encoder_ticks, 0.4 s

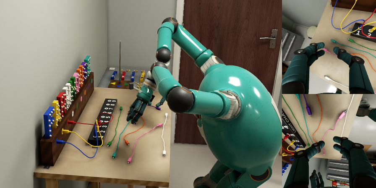R joints 151 58 -98 127 110 -51 -86, 375 27 987, 14 35 -92, -99 0 -15, 22, tips 0 -20 146, 12 19 147, -12 19 147. L joints 131 85 -78 134 -97 105 0, 461 279 1026, 46 38 -80, 33 -91 -24, 22, tips 0 20 145, 12 -20 147, -12 -19 147. Torso joints 385. Base. Camera 308 1719 1744, 7 -92 -39, -100 -9 3
3764,2705,931,3491,3297,1470,1074,22,0,-20,146,12,19,147,-12,19,147,3535,3010,1156,3574,945,3241,2043,22,0,20,145,12,-20,147,-12,-19,147,385,0,0,2048

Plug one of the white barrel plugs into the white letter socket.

3769,2776,939,3537,3381,1372,1009,22,0,-19,145,12,19,147,-12,19,146,3661,2896,975,3652,1081,3264,2433,23,0,20,146,12,-19,147,-12,-19,147,385,0,0,2048
